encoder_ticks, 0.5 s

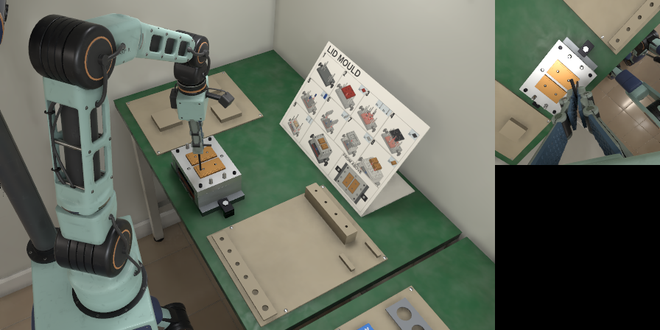R joints -58 9 -11 117 2 54 -111, 298 292 198, 1 0 -100, -39 -92 0, 4. Torso joints 336. Base. Camera 115 -566 1059, 23 64 -73, 94 -33 1
1391,2154,1925,3375,2067,2661,782,4,336,0,0,2048

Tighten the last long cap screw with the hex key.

1456,2124,1976,3441,2064,2624,289,0,336,0,0,2048
